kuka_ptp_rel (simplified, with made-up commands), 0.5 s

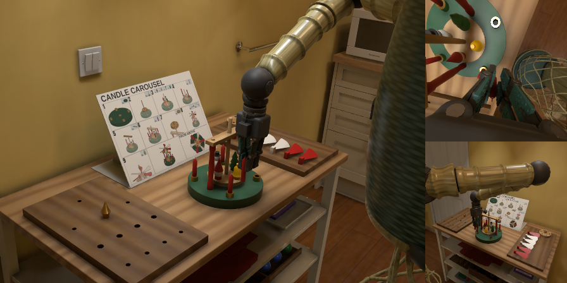R joints 101 59 50 130 73 63 -2, 517 -259 149, 1 1 -100, -97 26 -1, 13. Torso joints 827. Base. Camera 143 893 752, 36 -84 -41, -91 -41 6

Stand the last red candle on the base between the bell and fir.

PTP_REL {A1 5.60, A2 14.50, A3 -4.47, A4 -1.99, A5 1.56, A6 1.65, A7 -16.89}
GRIP(0.0)
SET_torso({t1 -2.2})
